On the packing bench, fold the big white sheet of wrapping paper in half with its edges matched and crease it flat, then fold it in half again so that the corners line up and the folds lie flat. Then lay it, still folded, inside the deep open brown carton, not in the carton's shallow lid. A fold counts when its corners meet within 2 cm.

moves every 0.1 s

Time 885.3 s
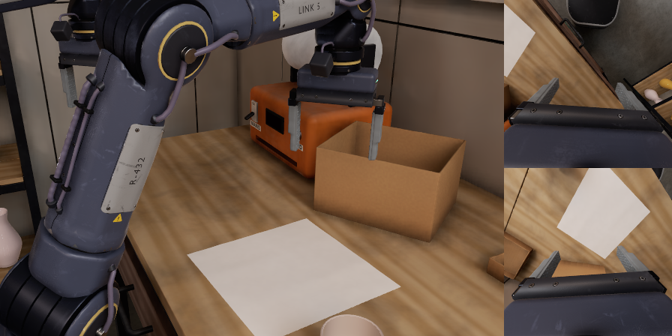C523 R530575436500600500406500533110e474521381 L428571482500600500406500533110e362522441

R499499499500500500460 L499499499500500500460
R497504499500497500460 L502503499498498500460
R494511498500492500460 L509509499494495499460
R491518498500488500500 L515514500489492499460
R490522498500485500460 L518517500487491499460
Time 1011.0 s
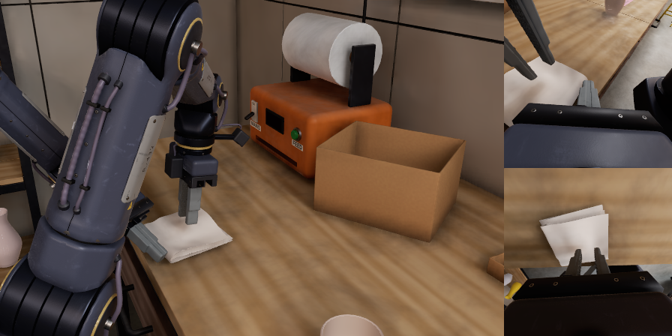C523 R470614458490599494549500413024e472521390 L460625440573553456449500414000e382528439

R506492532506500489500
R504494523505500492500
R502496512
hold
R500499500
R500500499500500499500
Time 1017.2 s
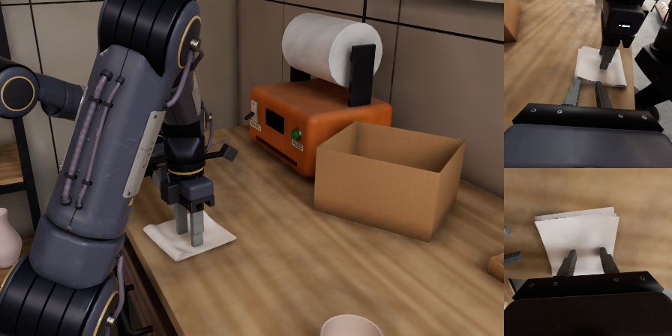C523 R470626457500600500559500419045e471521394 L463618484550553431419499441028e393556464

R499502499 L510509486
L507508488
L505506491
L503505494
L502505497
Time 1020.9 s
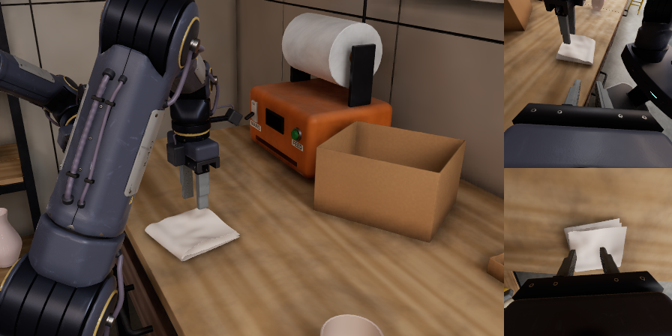C523 R472613468500600500559500419045e470522396 L428607489559553439428500430028e371536461

hold
R507504496500498500500
R514509492500496500500
R518513490500495500500
R515514491501496500500
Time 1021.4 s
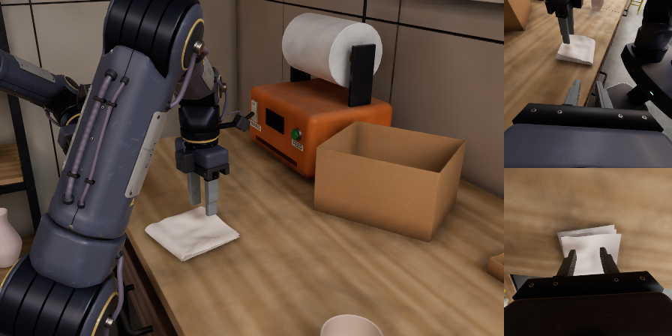C523 R477616466500600500562500422045e472522396 L428607489559553439428500431028e371537461

R510516495501497500500
R504517498
R501516500
R500513500
R500511500
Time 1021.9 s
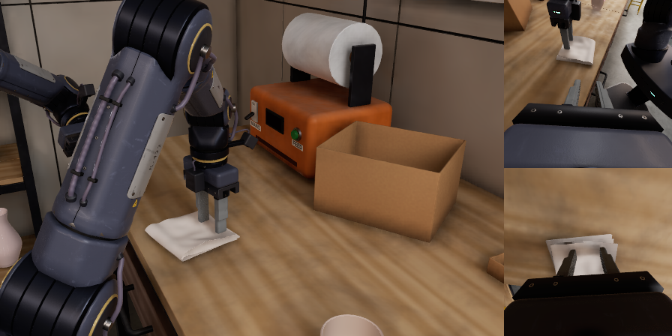C523 R480624465500600500564501424045e474524398 L429607489559553439428500431028e371537461

R500509500
hold
hold
R499494499
R499486499
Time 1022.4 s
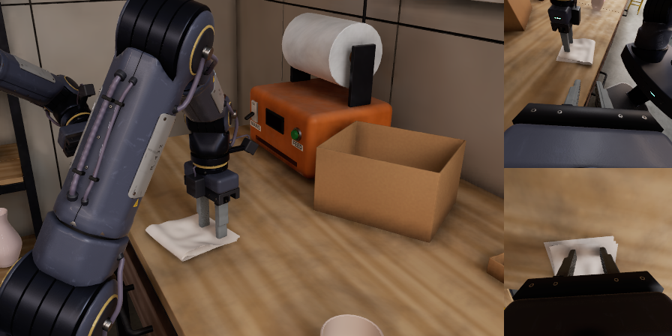C523 R480626465500600500564500423045e474524399 L429607489559553439428500431028e371537461

R497479500
R495476500
R489477504
R485480507
R483485509
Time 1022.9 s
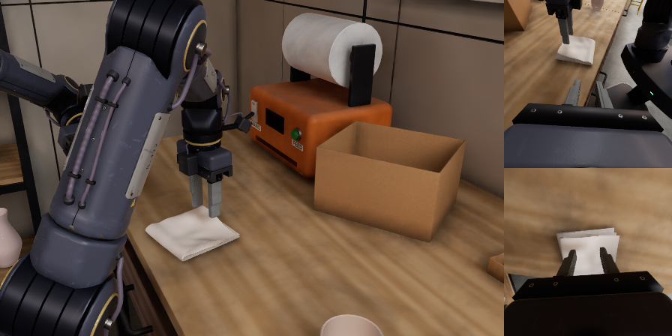C523 R476615467500600501564501424045e472522396 L429607489559553439428500431028e371537461

R485490507
R490494505
R496498501
hold
hold
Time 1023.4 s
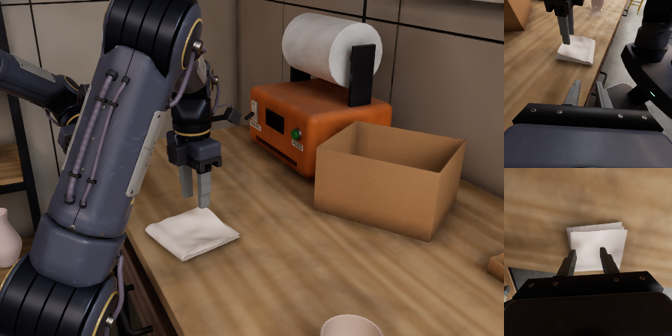C523 R472613469500600500564501423045e471522397 L429607489559553439428500431028e371537461

R507504495
R514509490
R517513488
R515514489
R510517494
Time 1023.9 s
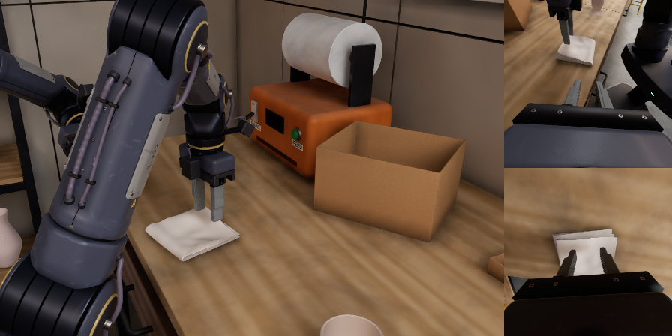C523 R478618465500600500564501424045e473523395 L429607489559553439428500431028e371537461

R505518498
R502517500
R500513500
R500511500
R499509500500501500500e498502508
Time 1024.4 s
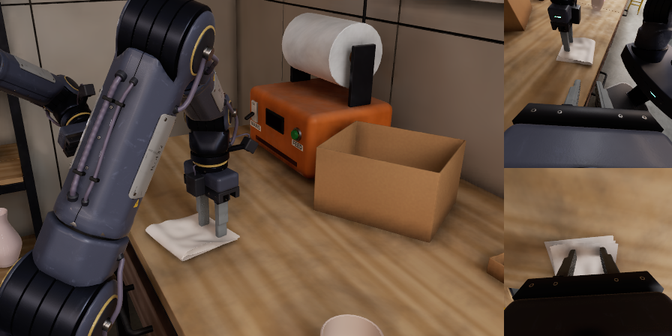C523 R480626465499600500564501423045e474524399 L429607489559553439428500431028e371537461

R497505498500506500500
R494502496500511500500
R492502495500516500500
R491502494500518500500
R491502494500519500500
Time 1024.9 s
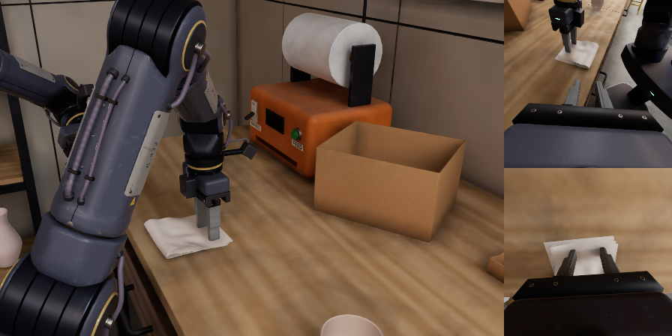C523 R477627464500600500545500411045e472523399 L428607489559553439428500431028e371537461

R490502494500519501500
R490502493500519501500
R490502493500519500500
R491502494500519500500
R491502494500519500500
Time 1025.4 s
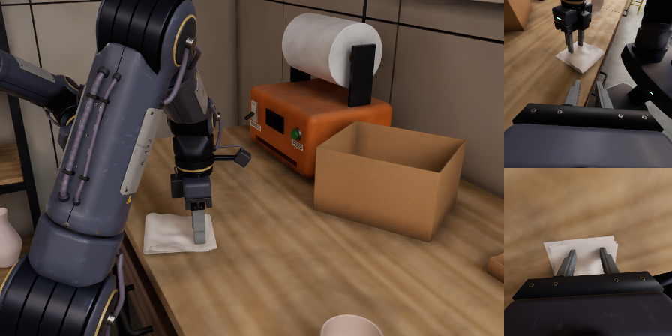C523 R473627461500600500513500401045e469522398 L428607489559553439428500431028e371537461

R491502493500519501500
R490502493500519501500
R491502493500520500500
R491502493500519500500
R491502492500519500500
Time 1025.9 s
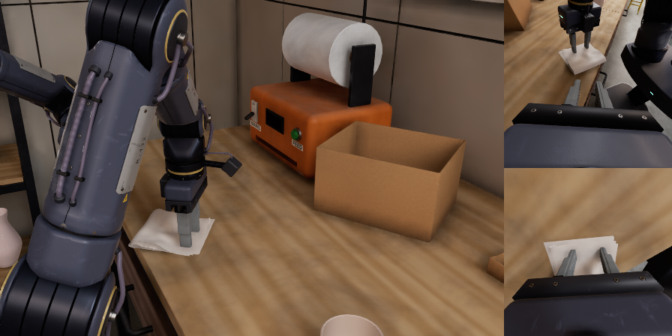C523 R469627458500600500480500402044e467521396 L428607489559553439428500431028e371537461

R491502492500519501500
R491502492500519501500
R492502492500520500500
R492502492500519500500
R492502492500519500500
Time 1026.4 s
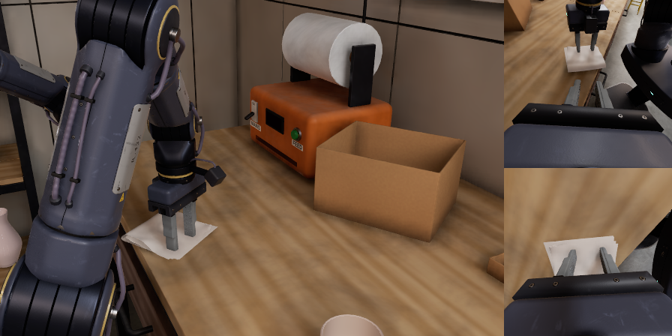C523 R466627455500600500449500414044e465519393 L428607489559553439428500431028e371537461

R492502492500519500500
R491502492500519500500
R491502492500519500500
R492502492500520500500
R492502492500520500500
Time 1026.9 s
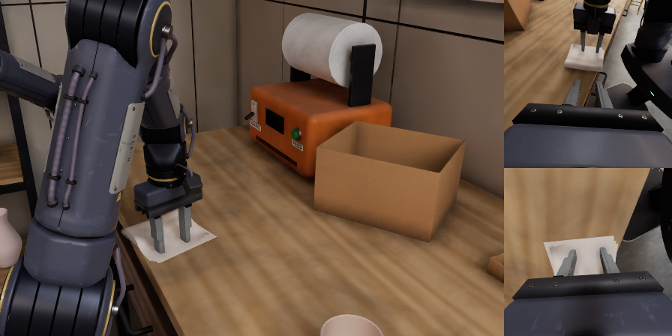C523 R462627452500600500423500436044e464518391 L428607489559553439428500431028e371537461

R492502491500519500500
R491502489500519500500
R489502486500518500500
R486502481500513500500
R485502476499507500500
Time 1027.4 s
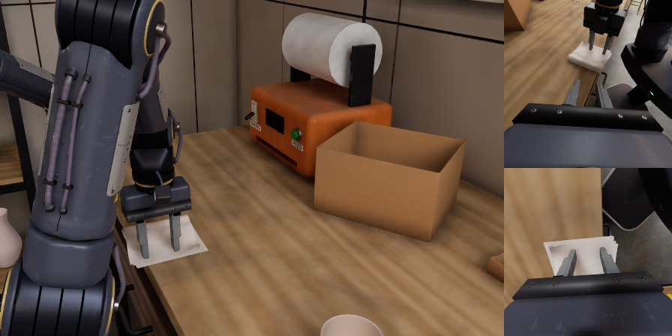C523 R457627446500600501408500460044e463517386 L428607489559553439428500431028e371537461

R487502476
R489502479500501500500
R493502487
hold
hold
hold
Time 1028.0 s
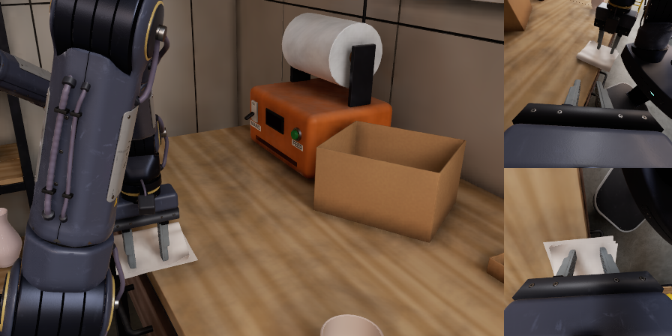C523 R454627439501600501408501461045e464517380 L428607489559553439428500431028e371537461

R499487497499500501521 L499500499500500500472
R498472498499500500500
R495464500502500495500
R491468502504500490500
R487477504505500486500
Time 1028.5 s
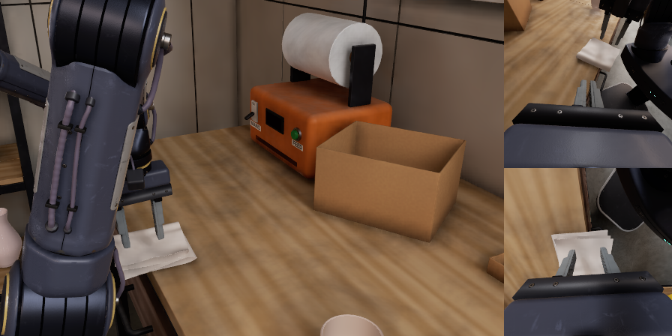C523 R452615439507600503408508461054e466518372 L428607489559553439428500431000e371537461

R486485505506500484500
R485490505507500483500
R485492504507500483500
R485493505507500483500
R485493505507500483500e476495518
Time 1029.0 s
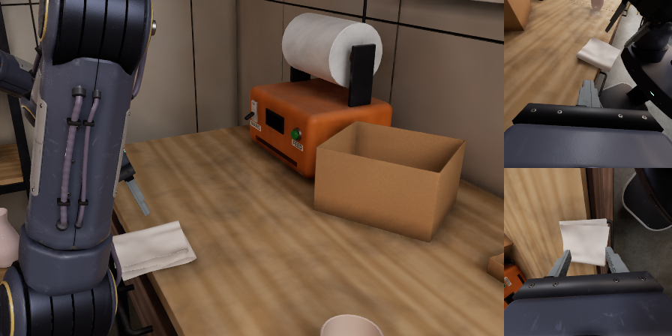C523 R444609442536592515415539464066e461516377 L428607489559553439428500431000e371537461

R486494505507500483500
R486496504508500482500
R488500503508500483500
R489503503507500483500
R490506502507500483500
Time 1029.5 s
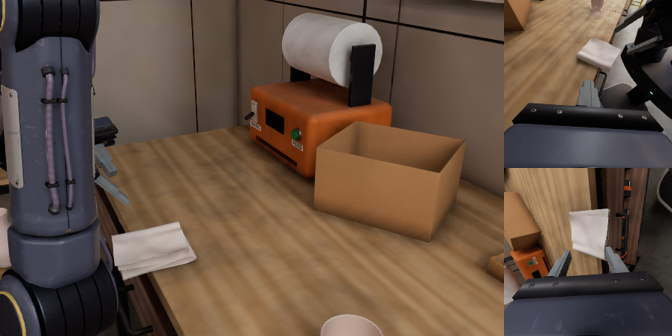C523 R438608445562574526432567471066e444515387 L428607489559553439428500431000e371537461

R490510502507500482500
R492514501507500483500
R492518501507500483500
R494520500507500483500 L500499499
R495522500507500484500 L501500498
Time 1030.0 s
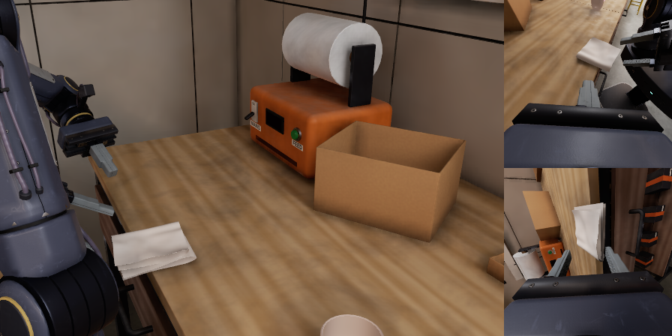C523 R434615446580550533454587481066e416521400 L428607489559553439428500431000e371537461

R499524501504500490500 L506504491500505500500
R504524502502500495500 L513509483500511500500
R511517503 L517512479500514500500
R515509504 L518513477500514500500
R517503505 L518513476500514500500
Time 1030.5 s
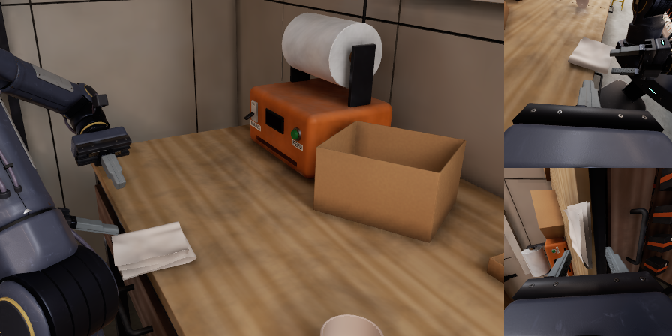C523 R437626448586537536466593486066e403530408 L434612482547553429417500444000e378541462

R517500506 L517513477500514500500
R516499506 L515511481500513500500
R514499505 L511508485500510500500
R508499503 L506505491
hold
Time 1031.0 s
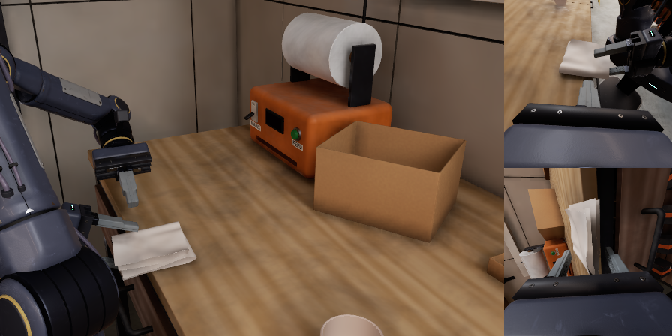C523 R444626451586537536466593485066e406529410 L441617474533553422408499461000e385546462

L500499499500500499500
hold
R500500499
R500500499500500500460
R500499499500500500460
R500499499500500500460
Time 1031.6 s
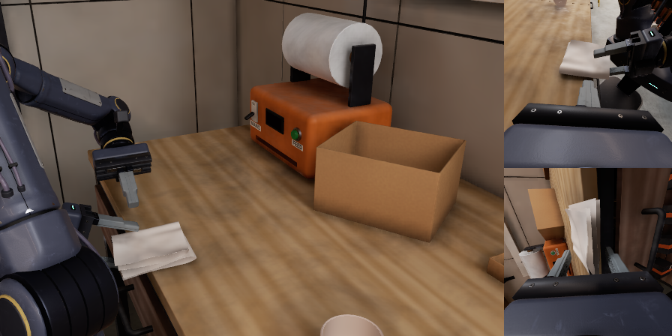C523 R444626451586537536466593485066e406529410 L441617474533553422408500461000e385546462

hold
R500500499500500500460
R500499499500500500460
R500499499500500500469
hold
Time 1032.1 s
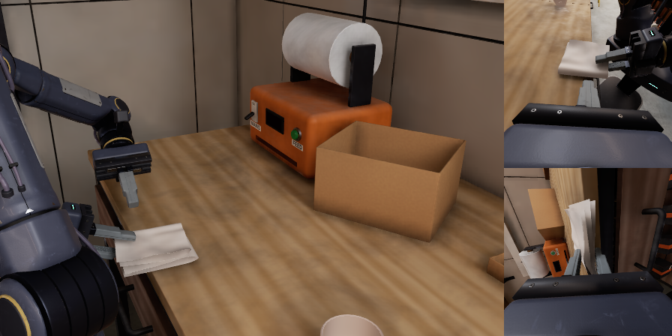C523 R444625451586537536466593485023e406529410 L441617474533553422408500461000e385546462

hold
hold
hold
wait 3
R500499499
R500498499
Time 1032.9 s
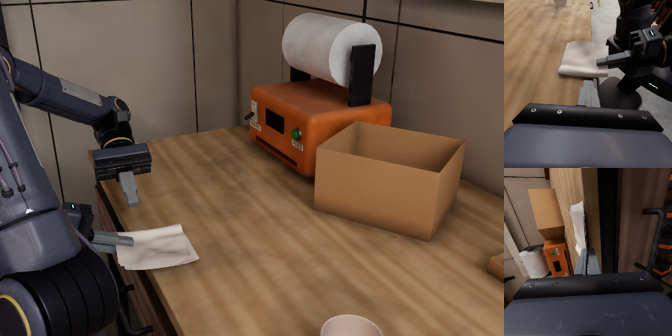C523 R444625451586537536466593485002e406529410 L441617474533553422408500461000e385546462

R500496499
R500495499
R500493499
R500491499
R500489499
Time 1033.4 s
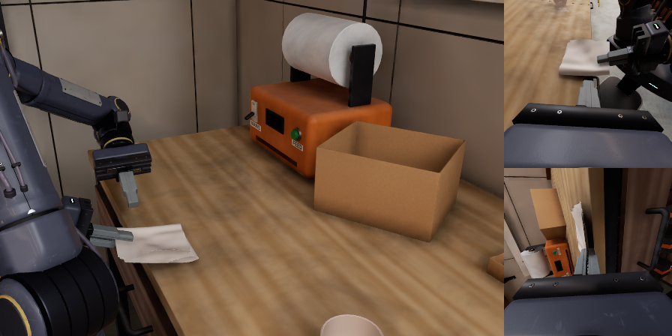C523 R444622451586538536465593485002e409527408 L441617474533553422408500461000e385546462

R500489499
R500489499
R500493499
hold
hold
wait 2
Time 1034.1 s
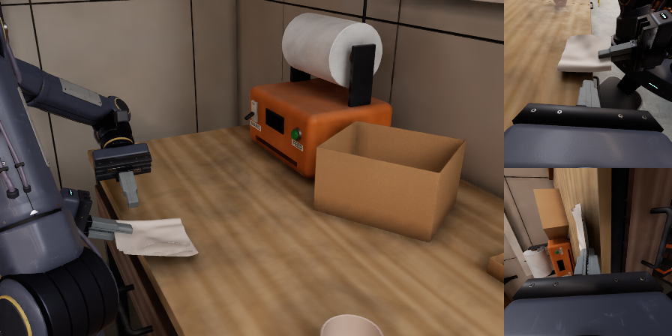C523 R444619451586537536466593485002e411525405 L441617474533553422408500461000e385546462

L505505491
L509510484
L511512480
L509509483e509500492
L507505485
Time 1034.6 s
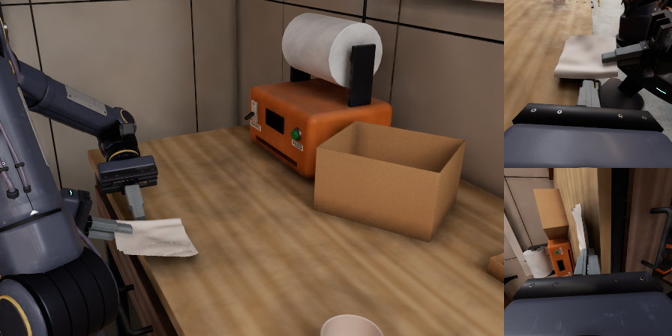C523 R444619451586537536466593485002e411525405 L445621467533552422408500461000e388546460

L505501489
L503499491
L502499492
L502500493
L502500492
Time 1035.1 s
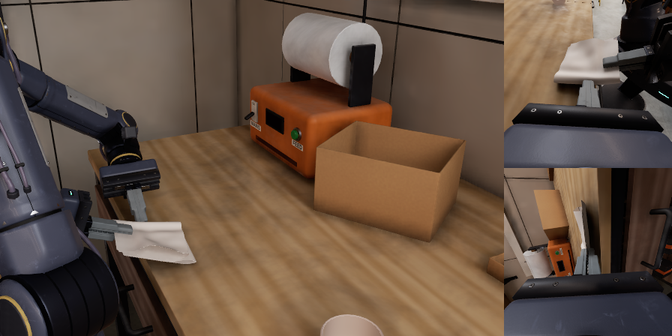C523 R444619450586537535466593485002e412525405 L447622463534553422408500461000e389545458

R499499501
L501499495500501500500
hold
hold
hold
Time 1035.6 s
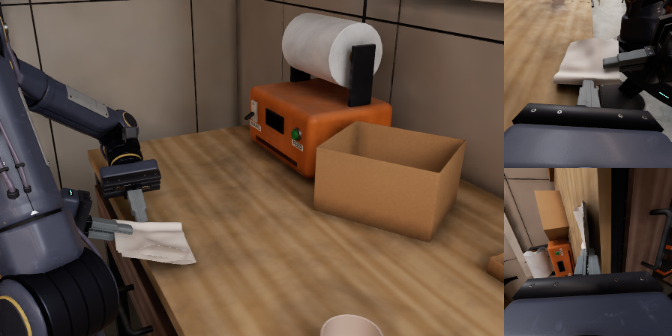C523 R444619450586537534466593485002e412525405 L447621463533553422408500461000e389545457

L501499494
L501499493
L501499492
L501499492
hold
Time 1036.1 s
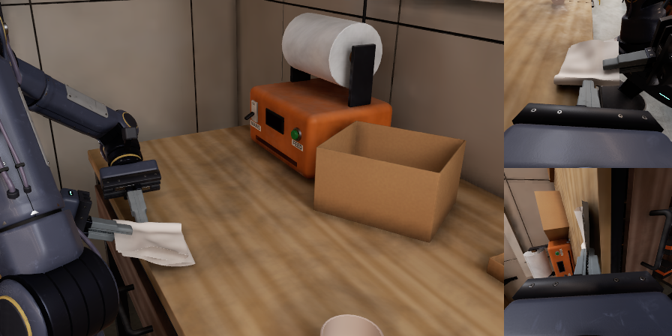C523 R444619450586537534466593485002e412525405 L447621462533554422408501461000e389544457

L501499494
hold
hold
L498500500
L495499506
L493498512
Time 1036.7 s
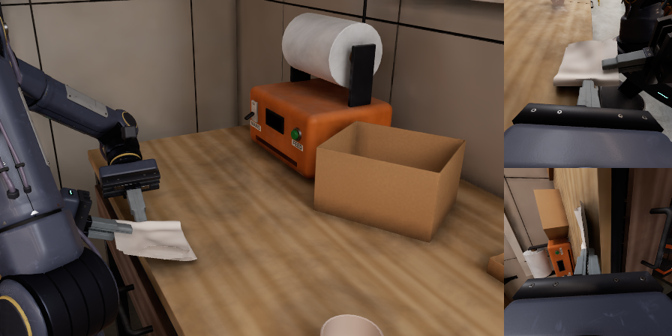C523 R444619451586538535466593485002e412525405 L446621463533553422408500461000e389544457

R500501500 L492496515
R500506499 L490493519
R500512499 L488489522
R499515499 L489488520
R499514499 L491489515
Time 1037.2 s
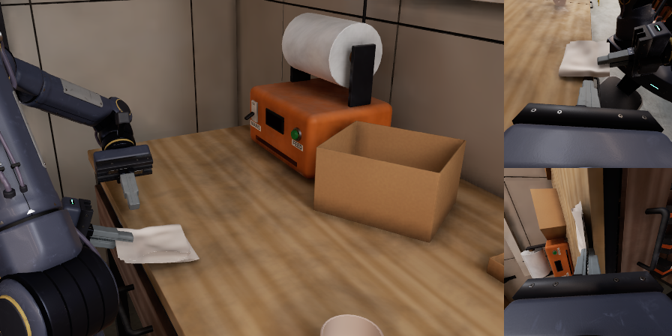C523 R444623451586537536466593485002e408527408 L442617472533553422408500461000e386546462

R500508499 L495493508
R500503499
hold
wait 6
R500500499500500500540
R500501499500500500540
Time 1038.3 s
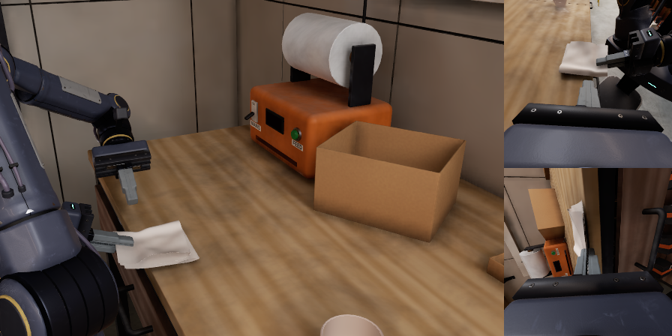C523 R444625451586537536466593485002e406529409 L440616475533553422408500461000e385546462

R500501499500500500540
R500501499500500500540
R500500499500500500540
R500500499500500500540
R500499499500500500537
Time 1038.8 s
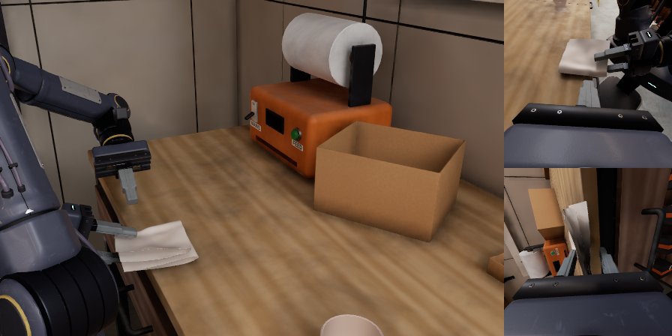C523 R444626451586537536466593485050e406529410 L440616475533553422408500461000e385546462

hold
hold
hold
hold
hold
R499498501503500495460 L495502493498500499500
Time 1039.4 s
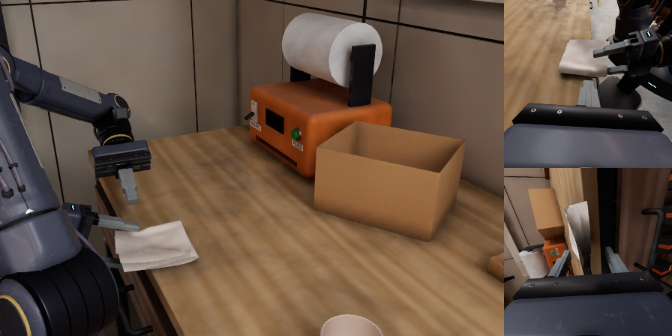C523 R444626451586537536466593486066e406529410 L440616475533553422408500461000e385546462

R499496502505500490460 L490505488496500498500
R498495502505500488460 L487506487495500498500
R499494501504500490500 L488505487494500498500
R500496499502500494500 L489505488494500498500
R500497499501500498460 L490505489495500498500e499500501
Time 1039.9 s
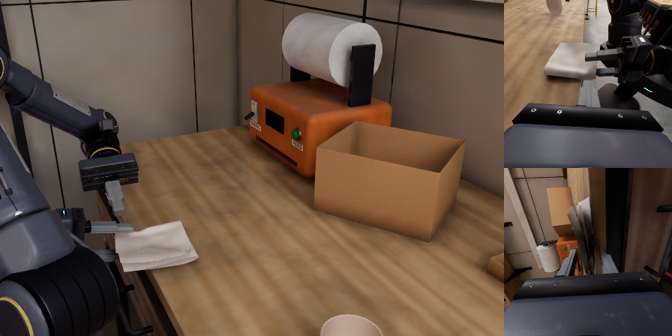C523 R444624452590520538481598492035e397536411 L435619468535543417408500461000e382545464

R500498499500500500460 L493503493
R500497499500500500472
R500496499
R500495499
R500495499
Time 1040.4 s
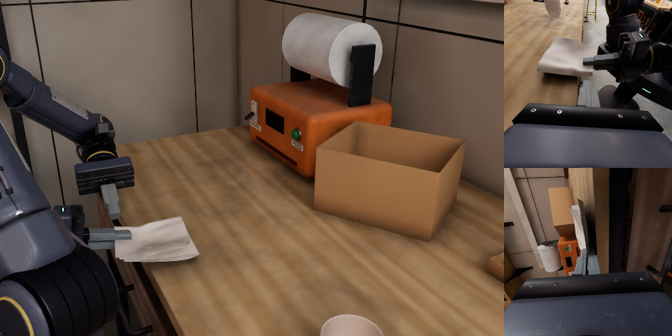C523 R443622452590520538481598492002e397534411 L433619467535542416408500461000e382545463

R500495499
hold
hold
hold
L503504493
L505508487
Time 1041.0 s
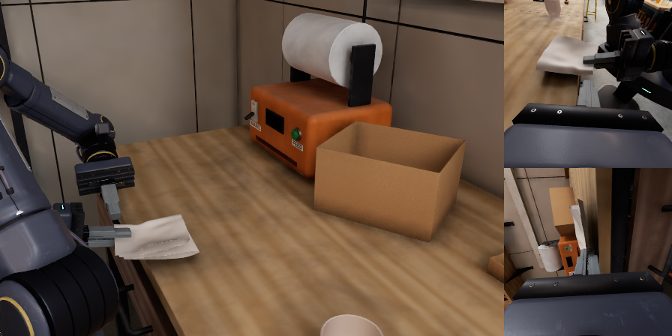C523 R443621452590520538481598492002e398534410 L434620467535542416408500461000e383545463

L506508485
L505505487
L504502490
L503500491
L503499492
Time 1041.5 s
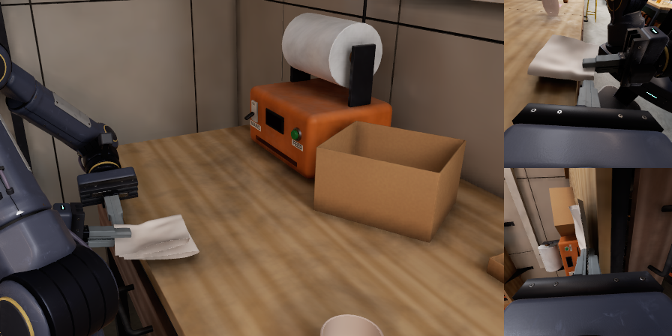C523 R444621452590520538481598492002e398534410 L436623461535542416408500461000e384545461

L503498493
L502499494
L501499496
hold
hold
L501499499
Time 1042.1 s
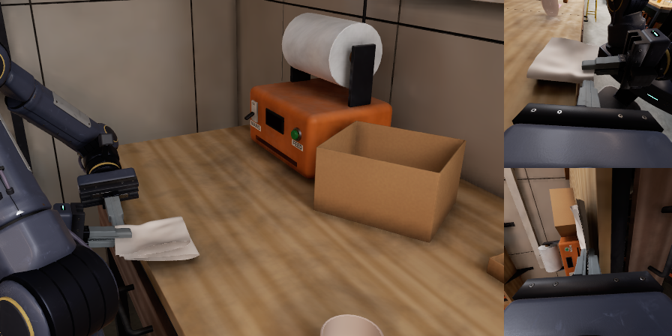C523 R444621451591520537481598492002e398534410 L437622459535542417408500461000e384544461

L501497502
L501493509
L504489516
L514483515
L526479510
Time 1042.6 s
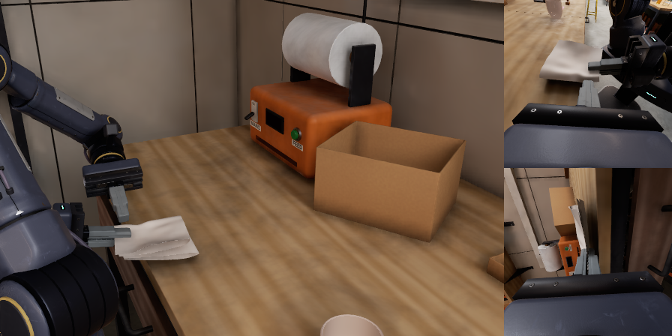C523 R443621452590520538481598492002e398534410 L439618465535542416408500461000e384545462

L533482503
L535488498
L533497494
R500499499 L530502493e518513497
R500497499501500499500 L519508494
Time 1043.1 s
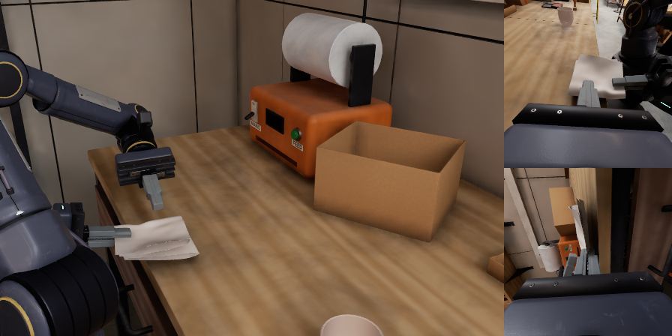C523 R444621452590520538481598492002e398534410 L456614465535542416408500462000e392550461

R500494499502500497500 L507511497
R500492499502500495500 L500508499
R500492499502500495500 L499503500
R500493499502500495500
R500493499502500495500
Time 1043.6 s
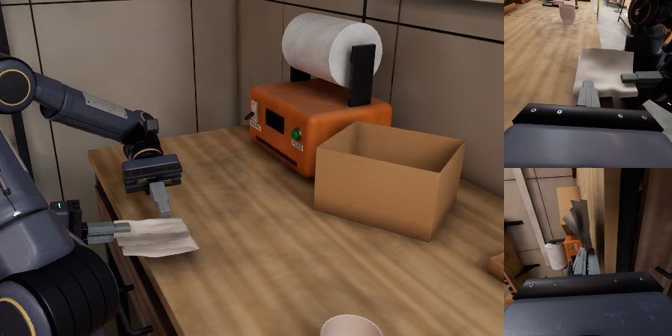C523 R444618452591513538488599495002e396535409 L458617464535542416408500461000e394553461

hold
hold
hold
hold
L496489504501500500500
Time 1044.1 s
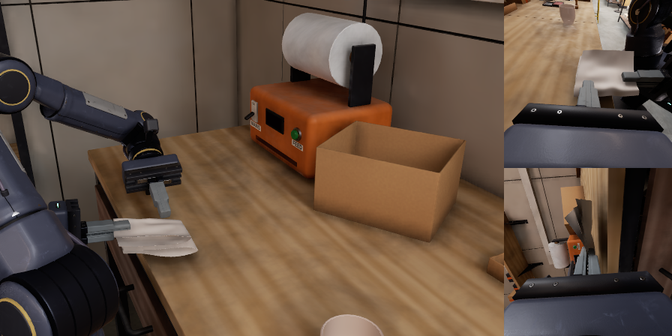C523 R444617452592510539491599496002e395535409 L458617464535542416408500461000e394553461

R500500499 L491480509502500501500
R500506499501501499500 L481480516505500502500
R500512499501500498500 L473488519507500503500
R499515499501500497500 L473493519507500503500
R499514499 L480495513506500502500
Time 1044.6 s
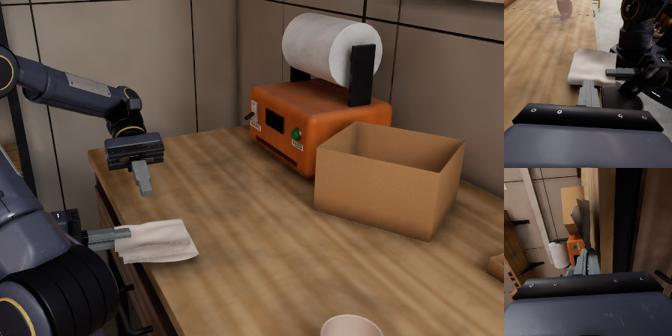C523 R444621452592507538493600497002e391540412 L448610472534550420408500461000e387546461

R500509499 L490498506
L497499501501501501500
hold
hold
R500501499500500500540
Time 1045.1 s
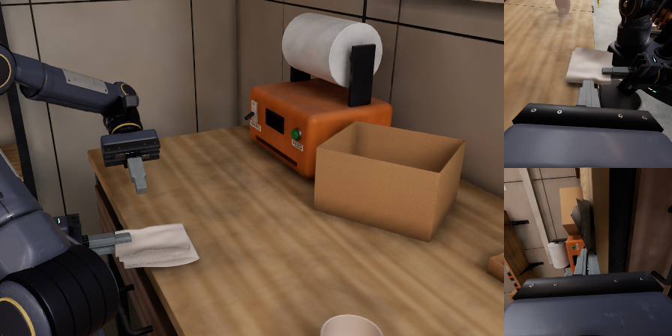C523 R444623452592507538493600497002e389542413 L446609474532553422408500462000e386546461

R500503499500500500540
R500504499500500500540
R500503499500500500540
R500502499500500500540
R500501499500500500538
